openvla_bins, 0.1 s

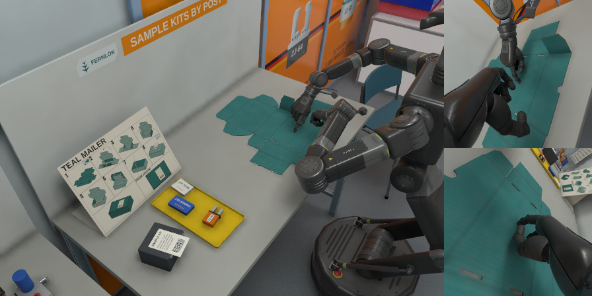R 367 -118 1805, -12 71 70, -62 50 -61, 0, tips 33 78 94, 29 110 121, 5 40 64, -10 38 59, -22 37 55. L 415 -74 1589, -8 69 71, 22 71 -67, 30, tips 16 -16 107, 16 -78 108, 6 -44 74, -10 -40 66, -21 -39 60. Base. Camera 1125, -2 -75 -66

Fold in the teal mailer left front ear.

128 128 128 128 128 128 0 128 128 128 128 128 128 128 128 128 128 128 128 128 128 128 123 132 124 128 139 137 78 128 128 128 128 128 128 128 128 128 128 128 128 128 128 128 128 128 128
